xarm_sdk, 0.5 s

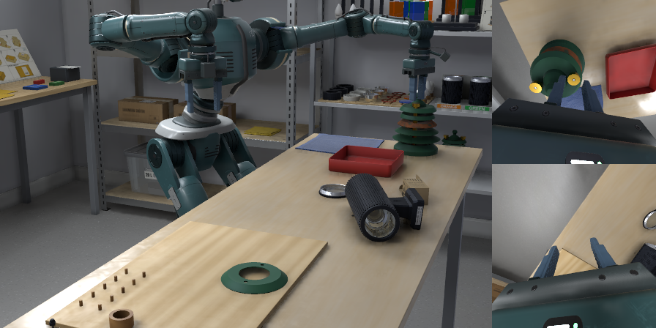R 443 -418 1005, 0 0 -100, 32 95 0, 60. L 546 392 944, 0 -1 -100, -7 -100 1, 32. Base. Camera 1707 -1483 1311, -70 67 -27, 69 72 -1
right.set_servo_cartesian([442.6, -417.6, 1004.6, 180.0, 0.2, 161.6])
right.set_gripper_position(467)
left.set_servo_cartesian([545.9, 391.9, 943.8, 179.5, -0.1, -3.7])
left.set_gripper_position(249)
base.move(0.0, 0.0, 0.0)

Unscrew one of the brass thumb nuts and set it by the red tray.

right.set_servo_cartesian([442.5, -417.8, 1004.5, 180.0, 0.2, 161.5])
left.set_servo_cartesian([546.1, 392.2, 929.4, 179.8, -0.3, -3.8])
